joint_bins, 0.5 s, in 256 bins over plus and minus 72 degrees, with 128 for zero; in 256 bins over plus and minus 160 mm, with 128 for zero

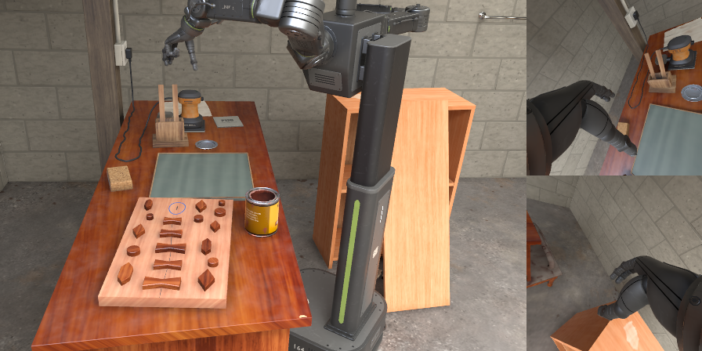R joints 83 116 -82 134 65 -62 51, 344 -471 229, 0 0 -100, 90 -44 0, 50, tips 13 8 105, 20 70 105, 6 71 106, -9 34 55, -18 33 50. L joints 47 127 -40 124 112 -50 9, 354 444 346, 0 0 -100, -100 0 0, 81, tips 13 11 103, 20 -89 104, 5 -90 105, -8 -34 56, -18 -33 50. Torso joints 864. Base. Camera -610 1571 720, 46 -77 -44, -85 -53 4

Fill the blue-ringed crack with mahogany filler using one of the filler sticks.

128 128 128 128 128 127 129 158 128 128 128 128 128 128 128 128 128 128 128 128 128 128 128 128 128 128 127 128 128 127 255 128 128 128 128 128 128 128 128 128 128 128 128 128 128 128 128 143 105 123
